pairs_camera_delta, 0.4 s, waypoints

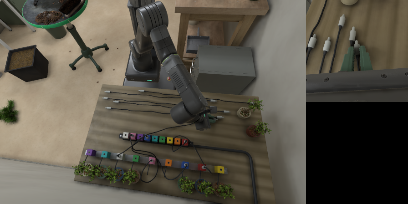R 281 84 736, 75 19 63, 12 90 -41, 11. Base. Camera 740, -7 -41 -91

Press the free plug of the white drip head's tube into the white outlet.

position x=-1 y=-13 z=-33 rotation rx=-4.1 ry=-4.9 rz=-0.8 grip=-11 | base forward=+0 left=+0 turn_left=+0.0
